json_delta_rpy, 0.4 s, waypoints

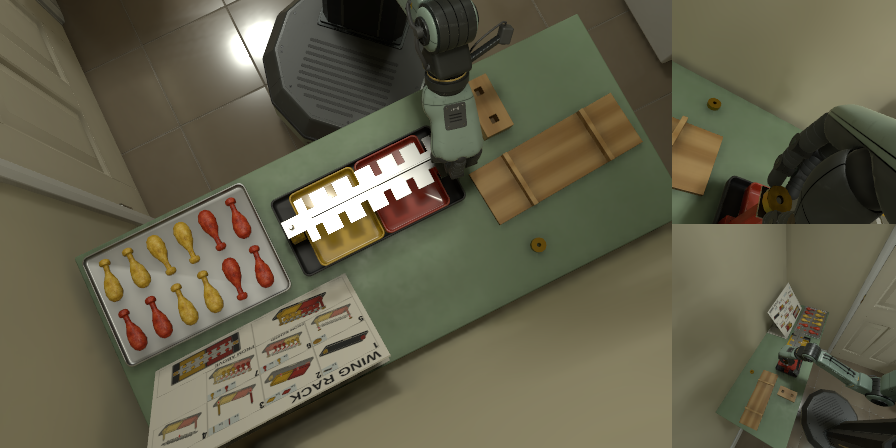R 419 300 1014, 0 0 -100, 86 50 0, 22, tips 19 35 148, 31 76 150, 8 77 150, -14 50 69. Base. Camera 720 199 2028, -11 -5 -99, -31 95 -1

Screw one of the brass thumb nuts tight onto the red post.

{"arm": {"position": {"x": -0.2, "y": 1.6, "z": -0.2}, "rotation": {"roll": 0.0, "pitch": 0.2, "yaw": -30.7}, "grip": 0.06, "thumb": {"thumb_x": 1.4, "thumb_y": 8.1, "thumb_z": -2.1}, "index": {"index_x": -1.4, "index_y": -6.2, "index_z": -1.9}, "middle": {"middle_x": -0.1, "middle_y": -3.6, "middle_z": -1.2}, "ring": {"ring_x": 0.0, "ring_y": 0.3, "ring_z": -0.9}}, "base": {"forward": -0.1, "left": 0.0, "turn_left": 0.0}}
